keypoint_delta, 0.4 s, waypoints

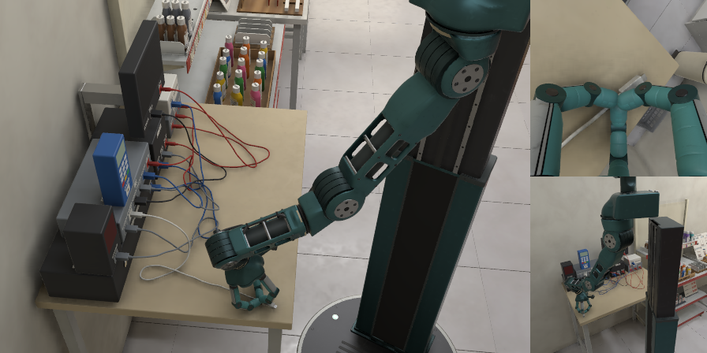R 6 1218 846, 36 92 -18, 4 -21 -98, 0, tips 0 -9 135, 6 4 133, -7 4 136. Base. Camera 1220, 1 69 72, 100 -1 0

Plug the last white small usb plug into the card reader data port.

R501482499503500506503498497t500514489i485491488m520489482 B500500500
